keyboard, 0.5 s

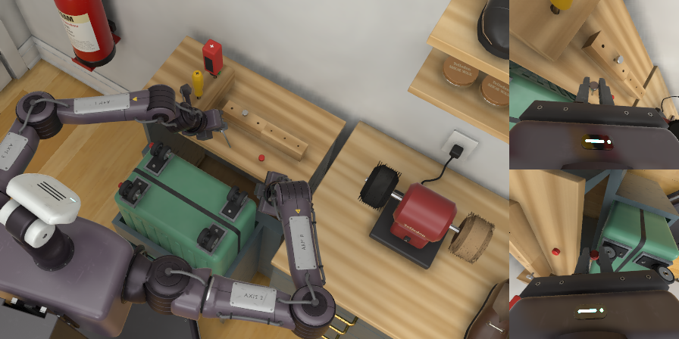R 73 1571 637, -23 89 39, -26 33 -91, 17. L -50 1510 811, 47 82 33, 87 -50 1, 16. Base. Camera 2448, 3 91 41, 100 -3 0

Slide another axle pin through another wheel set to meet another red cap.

R> a19 f18 s21 k9 e12 j22 x17 L> a32 f73 s79 k45 q27 l3 x16
